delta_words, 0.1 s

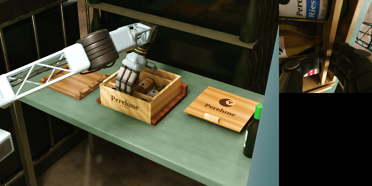R -60 960 1525, -33 91 -25, -45 -38 -81, 7, tips 0 -15 176, 30 16 179, 0 15 178, -30 13 179. Base. Camera 1943, 0 54 84, 100 0 0

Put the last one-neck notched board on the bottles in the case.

R left 1 down 3 near 1 tipnear 1 tipleft 1 close 7t500509497i500493497m500494497r500493497 B500500500
